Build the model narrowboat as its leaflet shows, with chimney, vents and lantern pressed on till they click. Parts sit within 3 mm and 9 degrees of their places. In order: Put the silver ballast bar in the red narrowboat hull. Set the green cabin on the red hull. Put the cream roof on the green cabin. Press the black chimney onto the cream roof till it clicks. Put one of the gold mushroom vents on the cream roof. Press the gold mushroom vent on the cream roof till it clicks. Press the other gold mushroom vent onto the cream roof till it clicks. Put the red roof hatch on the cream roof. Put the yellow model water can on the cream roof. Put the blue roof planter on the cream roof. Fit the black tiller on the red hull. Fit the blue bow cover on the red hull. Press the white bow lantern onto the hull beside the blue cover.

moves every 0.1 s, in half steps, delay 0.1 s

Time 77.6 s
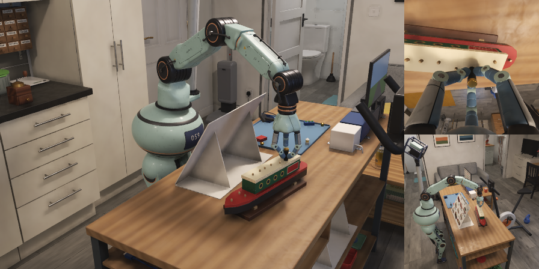C521 R568644572502600499593498536008t500489645i511506645m489506645e518549637

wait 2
Rt500514492i482490488m518490488
Rt500501500i499500500m501500500
Rt500498500i502501500m498501500
Rt500496500i503502500m497502500
hold
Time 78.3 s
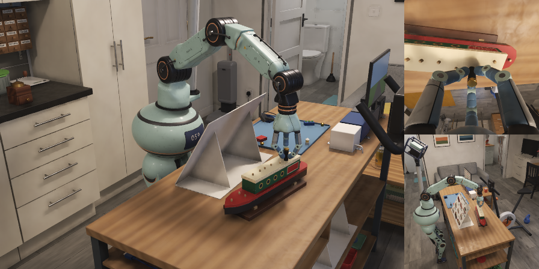C521 R568644572502600500593498536013t500486646i513507646m487507646e518549637

hold
Rt500499500
Rt500498500i501501500m499501500
Rt500498501i501501501m498501501
Rt500498501i501501501
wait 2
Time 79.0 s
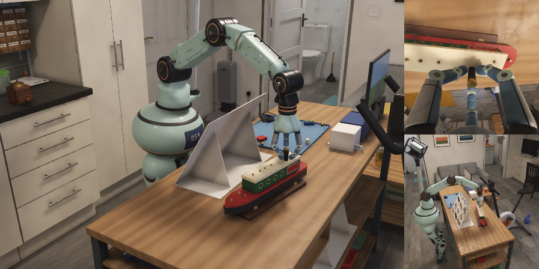C521 R569644572502600500593498536021t500482647i516509647m484509647e519549637

R500486500t500497500i502502500m497502500
R500468502
R502446504496500498500m498501500
R507430510492500493500
